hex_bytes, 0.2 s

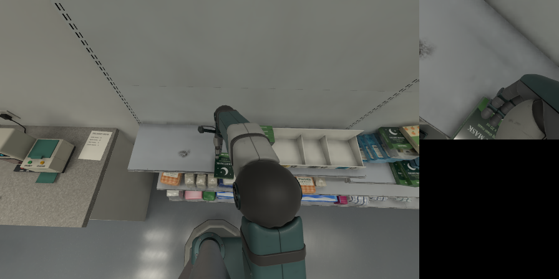R 36 692 292, -7 76 -65, 10 65 75, 36, tips 15 21 124, 21 72 125, 4 72 126. Base. Head 90 62. Camera 890, 0 88 47, 100 0 0

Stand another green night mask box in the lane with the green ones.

7A46BD91E77E5F25489E2800800800800800800800800800800800800800800
